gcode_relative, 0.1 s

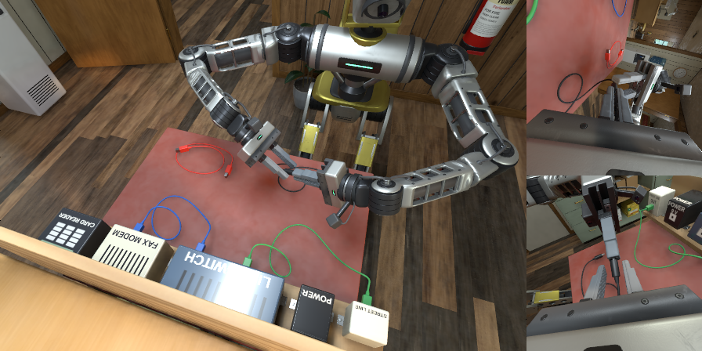R 451 -111 120, 23 84 -48, 96 -27 0, 30. L 463 -78 125, -25 -91 -34, -9 -33 94, 4. Base. Camera 867 -15 702, -53 -21 -82, -32 95 -4

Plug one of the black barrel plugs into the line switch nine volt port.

T1 G91 G1 X0.7 Y0.2 Z0.1 A1.9 B-0.8 C0.1 S29.5
T2 G91 G1 X0.0 Y0.0 Z0.0 A0.0 B0.0 C0.0 S0.0
